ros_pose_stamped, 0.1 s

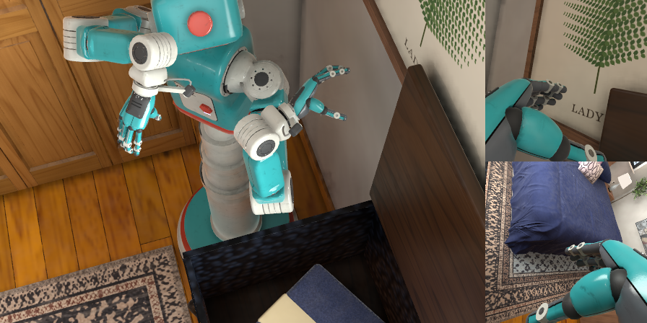R 295 54 1216, 0 0 -100, 100 0 0, 63, tips 10 -8 81, 14 69 82, 3 70 83, -8 70 80, -19 69 68. L 103 338 1285, -50 85 -18, 80 37 -47, 63, tips 10 8 81, 14 -70 82, 3 -70 83, -8 -70 80, -19 -69 68. Camera 753 570 2335, -39 -27 -88, -49 87 -5
right_pose: {position: {x: 0.2954, y: 0.0545, z: 1.2164}, orientation: {x: -0.707, y: -0.708, z: 0.002, w: 0.000}}
right_gripper: {position: 0.0634}
right_thumb: {thumb_x: 0.0098, thumb_y: -0.0076, thumb_z: 0.0813}
right_index: {index_x: 0.0139, index_y: 0.0694, index_z: 0.0821}
right_middle: {middle_x: 0.0026, middle_y: 0.0698, middle_z: 0.0827}
right_ring: {ring_x: -0.0083, ring_y: 0.0701, ring_z: 0.0803}
right_little: {little_x: -0.0186, little_y: 0.0686, little_z: 0.0676}
left_pose: {position: {x: 0.1030, y: 0.3378, z: 1.2849}, orientation: {x: -0.535, y: -0.552, z: -0.170, w: 0.616}}
left_gripper: {position: 0.0634}
left_thumb: {thumb_x: 0.0096, thumb_y: 0.0078, thumb_z: 0.0810}
left_index: {index_x: 0.0139, index_y: -0.0696, index_z: 0.0818}
left_middle: {middle_x: 0.0027, middle_y: -0.0697, middle_z: 0.0829}
left_ring: {ring_x: -0.0083, ring_y: -0.0699, ring_z: 0.0803}
left_little: {little_x: -0.0185, little_y: -0.0688, little_z: 0.0675}

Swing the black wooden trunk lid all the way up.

finished: true
